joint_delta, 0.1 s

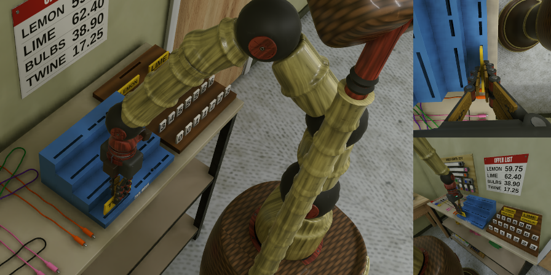R joints -33 4 34 113 0 28 -70, 389 231 80, 0 0 -100, -97 -22 0, 5. Torso joints 258. Camera -227 766 1302, 39 -52 -76, -66 -73 17

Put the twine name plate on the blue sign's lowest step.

R500509506496500489500495
